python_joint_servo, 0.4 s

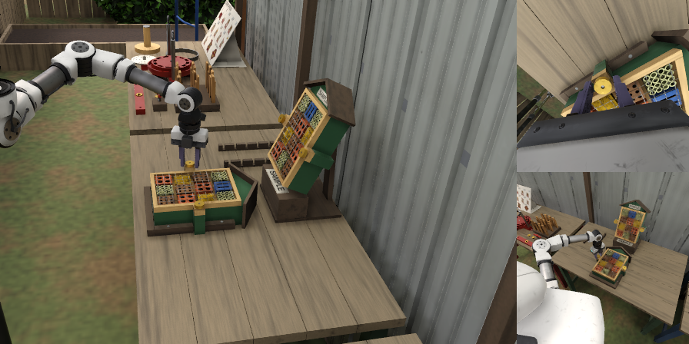R joints -37 104 104 94 76 75 -101, 777 -79 865, 0 0 -100, 74 -67 0, 37. Torso joints 611. Base. Camera 37 -1408 1730, 53 68 -51, 81 -58 6
arm.servo_j([-0.639, 1.823, 1.822, 1.641, 1.332, 1.312, -1.768])
arm.gripper.move(0.037)
torso.move(0.611)
base.move(0.000, 0.000, 0.000)

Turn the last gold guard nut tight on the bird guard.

arm.servo_j([-0.620, 1.882, 1.884, 1.639, 1.267, 1.256, -2.728])
